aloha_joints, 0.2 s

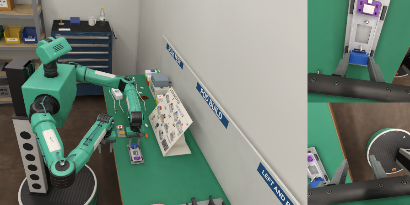R joints 79 61 -81 136 85 -93 -29, 403 -240 112, 0 0 -100, -97 -24 0, 50. L joints 80 6 -89 84 -100 89 3, 561 -89 45, 0 1 -100, -97 -25 0, 41. Torso joints 581. Base. Camera 587 -1340 1167, 5 84 -54, 100 1 10
[1.388, 0.098, -1.560, 1.463, -1.752, 1.547, 0.049, 0.37, 1.377, 1.058, -1.420, 2.368, 1.484, -1.627, -0.513, 0.45, 0.581, 0.000, 0.000, 0.000]

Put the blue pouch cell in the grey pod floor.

[1.384, 0.097, -1.563, 1.460, -1.756, 1.544, 0.047, 0.34, 1.377, 1.058, -1.420, 2.368, 1.484, -1.627, -0.513, 0.45, 0.581, 0.000, 0.000, 0.000]
